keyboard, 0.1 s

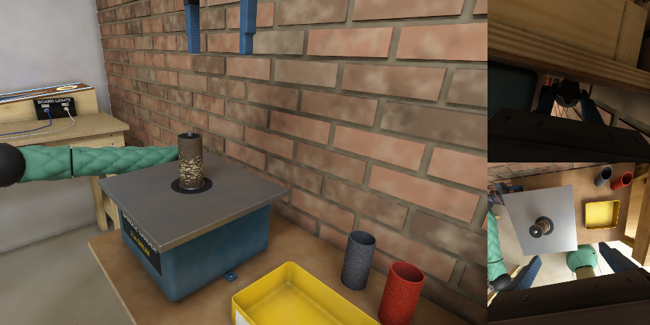R -42 -7 491, 0 100 0, 74 0 -67, 110. L -51 432 808, 71 38 -59, 64 0 77, 43. Base. Camera 460, 1 36 93, 100 -3 0

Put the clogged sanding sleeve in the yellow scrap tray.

L> a7 r4 w8 x9
